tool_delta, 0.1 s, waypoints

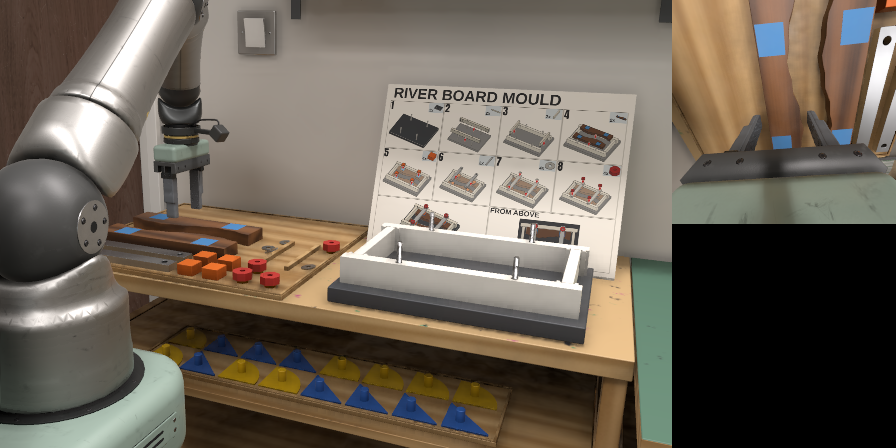R -278 317 1241, 0 100 -1, -39 0 -92, 65. Base. Camera 375, 0 27 96, 100 -2 0

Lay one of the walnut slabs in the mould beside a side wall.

R500500503500500501500 B500500500
